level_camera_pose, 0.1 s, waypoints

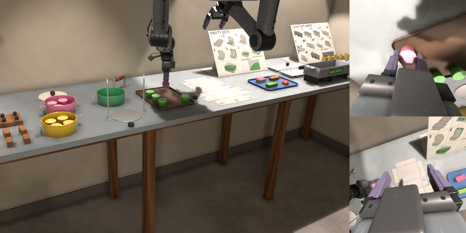R 227 331 2000, -23 83 51, 91 0 41, 94. L -22 612 1848, 0 100 0, 0 0 -100, 43. Base. Camera 1469, 2 41 91, 100 -4 0
R557583750477583551591500541094 L494653712500600500500500400043 B500500500

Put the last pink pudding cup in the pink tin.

R557583750477583551592500540094 L489646708500600500501500400040 B499500500
